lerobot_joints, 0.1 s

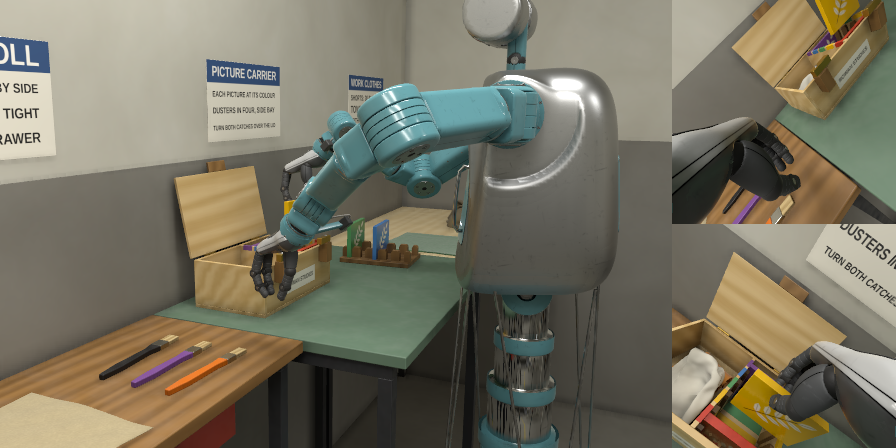R joints 54 19 -41 99 22 -93 52, 573 -117 221, 5 14 -99, 99 -14 3, 7, tips 15 37 124, 21 59 125, 4 59 125. L joints 96 69 -122 116 36 -31 60, 462 287 111, 6 -3 -100, -94 34 -7, 16, tips 15 -31 124, 21 -63 125, 4 -63 126. Torso joints 369. Base. Camera -2 1401 465, 29 -94 -18, -96 -29 1
{"right_j1.pos": 54.1, "right_j2.pos": 19.1, "right_j3.pos": -40.6, "right_j4.pos": 99.0, "right_j5.pos": 22.0, "right_j6.pos": -92.7, "right_j7.pos": 52.5, "right_grip.pos": 8, "right_thumb_x.pos": 15.4, "right_thumb_y.pos": 36.7, "right_thumb_z.pos": 123.7, "right_index_x.pos": 21.5, "right_index_y.pos": 58.9, "right_index_z.pos": 124.8, "right_middle_x.pos": 4.0, "right_middle_y.pos": 59.4, "right_middle_z.pos": 125.1, "left_j1.pos": 95.7, "left_j2.pos": 68.6, "left_j3.pos": -122.3, "left_j4.pos": 115.8, "left_j5.pos": 35.6, "left_j6.pos": -31.4, "left_j7.pos": 59.7, "left_grip.pos": 17, "left_thumb_x.pos": 14.7, "left_thumb_y.pos": -31.2, "left_thumb_z.pos": 124.4, "left_index_x.pos": 21.2, "left_index_y.pos": -62.6, "left_index_z.pos": 125.4, "left_middle_x.pos": 4.3, "left_middle_y.pos": -62.6, "left_middle_z.pos": 125.5, "t1.pos": 369.2, "forward.pos": 0.0, "left.pos": 0.0, "turn_left.pos": 0.0}

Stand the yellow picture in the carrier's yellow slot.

{"right_j1.pos": 55.0, "right_j2.pos": 17.0, "right_j3.pos": -42.7, "right_j4.pos": 98.3, "right_j5.pos": 19.3, "right_j6.pos": -94.1, "right_j7.pos": 53.7, "right_grip.pos": 0, "right_thumb_x.pos": 16.4, "right_thumb_y.pos": 48.7, "right_thumb_z.pos": 119.7, "right_index_x.pos": 20.9, "right_index_y.pos": 51.4, "right_index_z.pos": 122.3, "right_middle_x.pos": 4.4, "right_middle_y.pos": 54.4, "right_middle_z.pos": 123.3, "left_j1.pos": 95.7, "left_j2.pos": 68.6, "left_j3.pos": -122.3, "left_j4.pos": 115.7, "left_j5.pos": 35.6, "left_j6.pos": -31.2, "left_j7.pos": 59.6, "left_grip.pos": 17, "left_thumb_x.pos": 14.7, "left_thumb_y.pos": -30.9, "left_thumb_z.pos": 124.4, "left_index_x.pos": 21.2, "left_index_y.pos": -62.8, "left_index_z.pos": 125.4, "left_middle_x.pos": 4.3, "left_middle_y.pos": -62.4, "left_middle_z.pos": 125.7, "t1.pos": 369.2, "forward.pos": 0.0, "left.pos": 0.0, "turn_left.pos": 0.0}
